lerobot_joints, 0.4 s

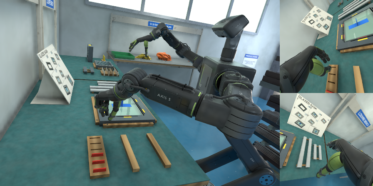R joints 109 67 -76 110 -104 82 -137, 497 -305 294, 17 0 -99, 99 0 17, 96, tips 15 -12 123, 21 106 124, 4 106 125, -13 107 122, -28 104 102. L joints 86 74 -81 96 102 -52 -19, 520 341 122, 10 -6 -99, -79 60 -12, 16, tips 15 -31 124, 24 -62 125, 6 -62 125, -10 -40 66, -21 -39 60. Torso joints 326. Base. Camera 378 952 454, 5 -94 -34, -98 -10 14
{"right_j1.pos": 108.9, "right_j2.pos": 66.8, "right_j3.pos": -76.3, "right_j4.pos": 109.9, "right_j5.pos": -104.0, "right_j6.pos": 82.3, "right_j7.pos": -137.4, "right_grip.pos": 100, "right_thumb_x.pos": 15.0, "right_thumb_y.pos": -12.0, "right_thumb_z.pos": 123.1, "right_index_x.pos": 21.1, "right_index_y.pos": 105.6, "right_index_z.pos": 124.2, "right_middle_x.pos": 3.9, "right_middle_y.pos": 106.3, "right_middle_z.pos": 125.3, "right_ring_x.pos": -12.5, "right_ring_y.pos": 106.7, "right_ring_z.pos": 121.6, "right_little_x.pos": -28.2, "right_little_y.pos": 104.4, "right_little_z.pos": 102.2, "left_j1.pos": 86.0, "left_j2.pos": 73.9, "left_j3.pos": -81.4, "left_j4.pos": 96.1, "left_j5.pos": 101.9, "left_j6.pos": -52.4, "left_j7.pos": -19.2, "left_grip.pos": 16, "left_thumb_x.pos": 15.0, "left_thumb_y.pos": -31.5, "left_thumb_z.pos": 124.3, "left_index_x.pos": 23.7, "left_index_y.pos": -62.0, "left_index_z.pos": 125.2, "left_middle_x.pos": 6.1, "left_middle_y.pos": -62.0, "left_middle_z.pos": 124.7, "left_ring_x.pos": -9.5, "left_ring_y.pos": -40.2, "left_ring_z.pos": 65.9, "left_little_x.pos": -21.1, "left_little_y.pos": -39.2, "left_little_z.pos": 59.5, "t1.pos": 326.1, "forward.pos": 0.0, "left.pos": 0.0, "turn_left.pos": 0.0}

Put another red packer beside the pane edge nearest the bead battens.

{"right_j1.pos": 108.9, "right_j2.pos": 66.7, "right_j3.pos": -76.3, "right_j4.pos": 109.8, "right_j5.pos": -104.0, "right_j6.pos": 82.3, "right_j7.pos": -137.4, "right_grip.pos": 100, "right_thumb_x.pos": 14.9, "right_thumb_y.pos": -12.0, "right_thumb_z.pos": 123.1, "right_index_x.pos": 21.1, "right_index_y.pos": 105.6, "right_index_z.pos": 124.3, "right_middle_x.pos": 3.9, "right_middle_y.pos": 106.3, "right_middle_z.pos": 125.3, "right_ring_x.pos": -12.6, "right_ring_y.pos": 106.7, "right_ring_z.pos": 121.6, "right_little_x.pos": -28.2, "right_little_y.pos": 104.3, "right_little_z.pos": 102.2, "left_j1.pos": 79.8, "left_j2.pos": 70.1, "left_j3.pos": -77.3, "left_j4.pos": 72.7, "left_j5.pos": 121.1, "left_j6.pos": -66.9, "left_j7.pos": -59.1, "left_grip.pos": 16, "left_thumb_x.pos": 15.1, "left_thumb_y.pos": -31.2, "left_thumb_z.pos": 124.4, "left_index_x.pos": 23.8, "left_index_y.pos": -62.1, "left_index_z.pos": 125.0, "left_middle_x.pos": 6.1, "left_middle_y.pos": -62.1, "left_middle_z.pos": 124.7, "left_ring_x.pos": -9.5, "left_ring_y.pos": -40.2, "left_ring_z.pos": 65.9, "left_little_x.pos": -21.4, "left_little_y.pos": -39.7, "left_little_z.pos": 59.0, "t1.pos": 326.1, "forward.pos": 0.1, "left.pos": 0.0, "turn_left.pos": 0.0}
